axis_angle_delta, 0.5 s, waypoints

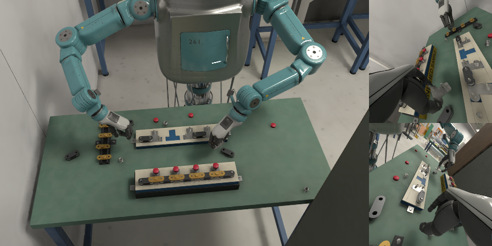R 409 -354 78, 0 0 -100, 33 94 0, 20, tips 15 22 125, 15 71 125, 6 44 74. L 482 11 83, -4 -2 -100, -57 82 0, 25, tips 15 -20 124, 15 -74 125, 7 -45 63. Base. Camera 1254 -188 1170, -63 6 -78, 10 100 -1

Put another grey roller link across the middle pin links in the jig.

right position: 1.8 -14.2 -0.5; rotation: 0.00 0.01 -1.00 29.2; gripper: 1.7; thumb: 0.0 0.2 0.0; index: 0.0 -0.2 0.0; middle: 0.0 0.0 0.0
left position: -6.9 -14.2 -0.3; rotation: -0.04 0.07 -1.00 28.8; gripper: 0.9; thumb: 0.1 -1.1 -0.2; index: 0.1 0.9 -0.2; middle: 0.0 0.0 0.1
